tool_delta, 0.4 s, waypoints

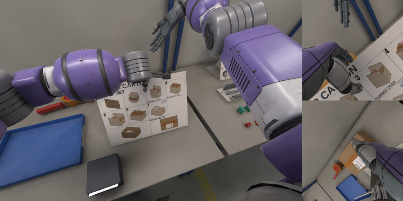R -21 197 577, -96 13 -26, 3 93 35, 30, tips 56 103 74, 27 143 97, 4 153 102, -17 145 98. L -28 351 400, -1 98 17, 5 17 -98, 50, tips 15 -15 124, 21 -81 125, 4 -79 126, -12 -80 122. Base. Head -17 49. Camera 599, 0 76 65, 100 0 0

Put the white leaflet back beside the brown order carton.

R500500500500500501499t500500500i500500500m500500500r500500500 L498485462500500499499t500500500i500501500m500500500r500500500 B500499500 E503499
